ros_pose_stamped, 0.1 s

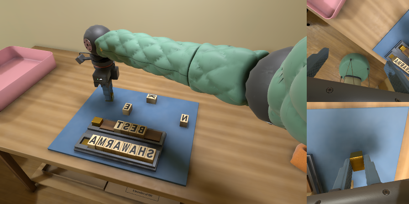R 853 -179 848, 0 0 -100, 98 -22 0, 23. L 754 116 1126, 0 0 -100, 0 -100 0, 110. Camera 272 -253 1305, 74 -12 -66, -15 -99 1
right_pose: {position: {x: 0.8528, y: -0.1795, z: 0.8476}, orientation: {x: 0.780, y: 0.626, z: -0.001, w: 0.002}}
right_gripper: {position: 0.0232}
left_pose: {position: {x: 0.7540, y: 0.1156, z: 1.1256}, orientation: {x: -1.000, y: 0.000, z: 0.001, w: 0.000}}
left_gripper: {position: 0.1100}

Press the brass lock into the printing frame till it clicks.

right_pose: {position: {x: 0.8529, y: -0.1801, z: 0.8769}, orientation: {x: 0.780, y: 0.626, z: 0.000, w: 0.002}}
right_gripper: {position: 0.0087}
left_pose: {position: {x: 0.7537, y: 0.1156, z: 1.1258}, orientation: {x: -1.000, y: 0.000, z: 0.000, w: 0.000}}
